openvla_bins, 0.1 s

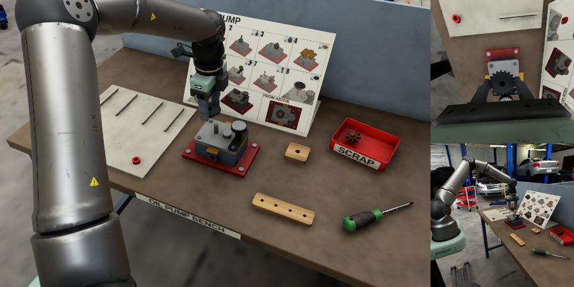R -13 -90 924, 1 71 70, 43 -64 64, 55. Camera 741, -1 -71 -70

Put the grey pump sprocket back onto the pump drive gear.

131 131 131 128 127 128 105
